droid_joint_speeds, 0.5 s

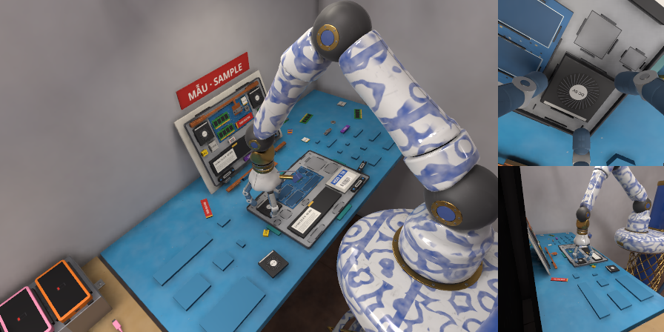R joints 8 44 13 110 -19 28 -73, 496 16 35, 0 0 -100, -1 100 0, 67, tips 0 -41 146, 36 21 146, -36 21 146. Torso joints 578. Base. Camera 40 474 775, 56 -49 -67, -73 -67 -12

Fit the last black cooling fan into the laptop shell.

[-0.14, -0.15, -0.02, 0.20, 0.04, -0.06, 0.19, 0.52, 0.000, -0.003, 0.000, 0.002, 0.000, 0.000, 0.000, 0.000, 0.000, 0.000, 0.000, 0.000, 0.000]
